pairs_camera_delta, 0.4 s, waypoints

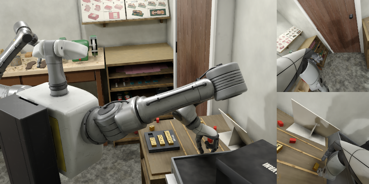R 298 255 1304, 5 92 39, 99 -1 -10, 15, tips 15 29 134, 16 73 135, 7 46 80, -11 43 71. L -503 -163 1688, 5 92 39, -64 33 -70, 104, tips 9 10 133, 25 -112 135, 6 -113 135, -11 -113 131. Camera 823, -5 -92 -39

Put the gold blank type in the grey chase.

R: position x=+0 y=+22 z=+16 rotation rx=+0.0 ry=+0.9 rz=+0.4 grip=-1 thumb thumb_x=+0 thumb_y=+0 thumb_z=+0 index index_x=+0 index_y=-1 index_z=+0 middle middle_x=+0 middle_y=+0 middle_z=+0 ring ring_x=+0 ring_y=+0 ring_z=+0 | L: position x=+0 y=+0 z=+1
